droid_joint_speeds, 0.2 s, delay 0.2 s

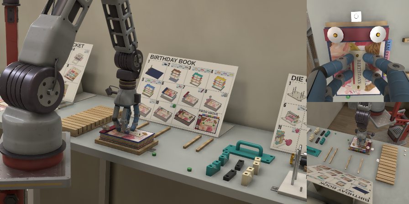R joints -46 28 127 0 24 -4, 580 309 59, 0 0 -100, 65 76 0, 16, tips 18 -15 146, 18 17 146, -18 17 146, -18 -17 147. Torso joints 403. Base. Camera 376 -1099 557, 20 94 -27, 98 -19 6

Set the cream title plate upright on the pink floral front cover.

[0.00, 0.00, 0.00, 0.00, 0.00, 0.00, 0.79, 0.000, 0.000, 0.000, 0.000, 0.000, 0.000, 0.000, 0.000, 0.000, 0.000, 0.000, 0.000, 0.000, 0.000, 0.000, 0.00]
